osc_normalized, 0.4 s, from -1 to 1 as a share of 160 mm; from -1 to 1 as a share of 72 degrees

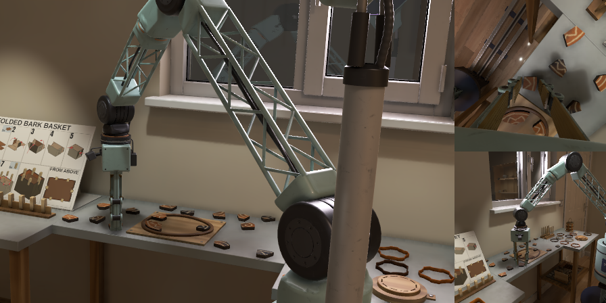R 717 -448 31, -1 0 -100, 52 -85 0, 50. Base. Camera -63 946 586, 29 -93 -21, -95 -31 5

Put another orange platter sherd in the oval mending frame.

[0.001, 0.000, 0.001, 0.000, -0.003, 0.000, 0.63, 0.000, 0.000, 0.000]
